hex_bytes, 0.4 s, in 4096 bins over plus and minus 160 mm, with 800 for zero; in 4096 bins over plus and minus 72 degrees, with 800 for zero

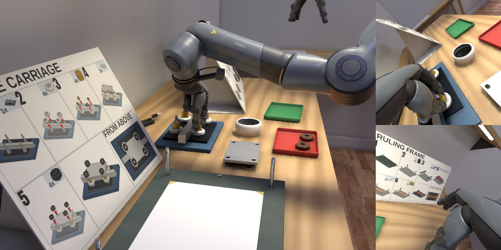R 411 102 1366, 0 100 0, -74 0 68, 96, tips 17 -13 122, 29 106 123, 6 107 125, -18 107 121. L 27 336 957, 0 100 -1, -23 -1 -97, 11, tips 17 -33 124, 25 -62 125, 6 -61 124, -14 -43 57. Camera 395, 0 34 94, 100 0 0

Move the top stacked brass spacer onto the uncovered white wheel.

8008008008008008000008008008008008008008008008008008008007FF80077A800800806B707FE88980380F78080280077880880081082D
